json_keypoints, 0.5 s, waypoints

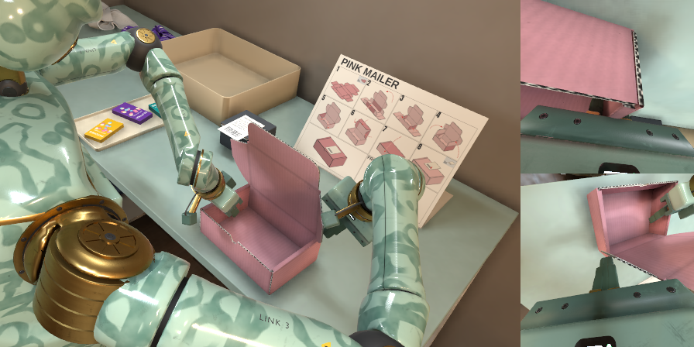R 522 -216 147, 3 43 -90, -16 89 42, 0. L 480 39 20, 52 6 -85, -11 99 0, 13. Base. Camera 9 -545 733, 54 57 -62, 78 -62 10
{"right": {"points": [518.1, -267.1, 255.4, 523.3, -224.5, 142.9, 520.2, -206.6, 151.3]}, "left": {"points": [417.8, 32.2, 122.5, 478.2, 55.3, 20.1, 481.8, 22.7, 20.1]}, "base": [0.0, 0.0, 0.000]}

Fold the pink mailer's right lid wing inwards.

{"right": {"points": [473.9, -201.4, 250.2, 514.0, -166.8, 142.1, 509.0, -148.2, 148.1]}, "left": {"points": [417.1, 32.6, 112.5, 479.5, 57.1, 11.7, 483.3, 25.0, 11.5]}}
